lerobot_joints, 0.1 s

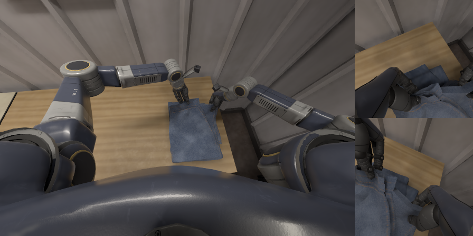R joints 65 68 -108 98 68 -56 41, 427 -196 957, -38 25 -89, 92 9 -37, 5, tips 13 34 125, 22 54 126, 3 54 127, -13 49 122, -28 49 109. L joints 13 75 -100 77 76 -62 84, 460 -59 984, -48 -36 -80, -83 -11 55, 4, tips 14 -34 126, 21 -51 126, 4 -53 127, -13 -48 122, -28 -49 110. Torso joints 728. Base. Head 0 66. Camera 94 -1 1565, 41 0 -91, 0 -100 0
{"right_j1.pos": 64.9, "right_j2.pos": 67.9, "right_j3.pos": -107.6, "right_j4.pos": 97.6, "right_j5.pos": 67.9, "right_j6.pos": -56.0, "right_j7.pos": 40.9, "right_grip.pos": 6, "right_thumb_x.pos": 12.5, "right_thumb_y.pos": 33.6, "right_thumb_z.pos": 124.9, "right_index_x.pos": 22.2, "right_index_y.pos": 53.5, "right_index_z.pos": 126.3, "right_middle_x.pos": 3.4, "right_middle_y.pos": 54.3, "right_middle_z.pos": 126.9, "right_ring_x.pos": -12.8, "right_ring_y.pos": 48.7, "right_ring_z.pos": 122.3, "right_little_x.pos": -27.5, "right_little_y.pos": 48.8, "right_little_z.pos": 109.1, "left_j1.pos": 13.3, "left_j2.pos": 74.6, "left_j3.pos": -100.0, "left_j4.pos": 76.7, "left_j5.pos": 76.1, "left_j6.pos": -62.3, "left_j7.pos": 83.9, "left_grip.pos": 4, "left_thumb_x.pos": 14.4, "left_thumb_y.pos": -33.8, "left_thumb_z.pos": 125.8, "left_index_x.pos": 20.8, "left_index_y.pos": -51.5, "left_index_z.pos": 126.0, "left_middle_x.pos": 3.9, "left_middle_y.pos": -53.1, "left_middle_z.pos": 126.9, "left_ring_x.pos": -12.8, "left_ring_y.pos": -47.8, "left_ring_z.pos": 122.1, "left_little_x.pos": -27.6, "left_little_y.pos": -49.0, "left_little_z.pos": 109.6, "t1.pos": 727.7, "forward.pos": 0.0, "left.pos": 0.0, "turn_left.pos": 0.0, "pan.pos": 0.1, "tilt.pos": 65.9}

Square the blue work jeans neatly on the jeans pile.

{"right_j1.pos": 64.9, "right_j2.pos": 68.1, "right_j3.pos": -107.4, "right_j4.pos": 97.6, "right_j5.pos": 68.1, "right_j6.pos": -56.1, "right_j7.pos": 40.7, "right_grip.pos": 0, "right_thumb_x.pos": 16.5, "right_thumb_y.pos": 52.6, "right_thumb_z.pos": 118.9, "right_index_x.pos": 20.2, "right_index_y.pos": 42.5, "right_index_z.pos": 122.3, "right_middle_x.pos": 4.4, "right_middle_y.pos": 49.4, "right_middle_z.pos": 123.9, "right_ring_x.pos": -12.8, "right_ring_y.pos": 49.6, "right_ring_z.pos": 122.3, "right_little_x.pos": -28.5, "right_little_y.pos": 50.8, "right_little_z.pos": 110.1, "left_j1.pos": 13.3, "left_j2.pos": 74.7, "left_j3.pos": -100.0, "left_j4.pos": 76.7, "left_j5.pos": 76.1, "left_j6.pos": -62.4, "left_j7.pos": 84.0, "left_grip.pos": 0, "left_thumb_x.pos": 17.3, "left_thumb_y.pos": -58.2, "left_thumb_z.pos": 117.0, "left_index_x.pos": 19.7, "left_index_y.pos": -38.8, "left_index_z.pos": 121.4, "left_middle_x.pos": 4.6, "left_middle_y.pos": -44.3, "left_middle_z.pos": 122.4, "left_ring_x.pos": -12.6, "left_ring_y.pos": -47.1, "left_ring_z.pos": 121.8, "left_little_x.pos": -27.7, "left_little_y.pos": -48.9, "left_little_z.pos": 109.6, "t1.pos": 727.8, "forward.pos": 0.2, "left.pos": 0.0, "turn_left.pos": 0.0, "pan.pos": 0.1, "tilt.pos": 65.8}
